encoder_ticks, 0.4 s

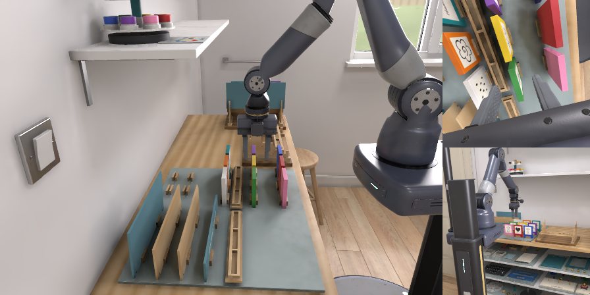R joints 12 38 99 0 42 -96, 460 -82 158, 0 0 -100, -99 11 0, 51. Torso joints 591. Base. Camera 595 812 581, -3 -91 -40, -100 5 -2
2182,2485,3176,2052,2531,958,51,591,0,0,2048

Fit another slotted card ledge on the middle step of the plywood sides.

2046,2550,3123,2057,2517,1091,51,591,0,0,2048
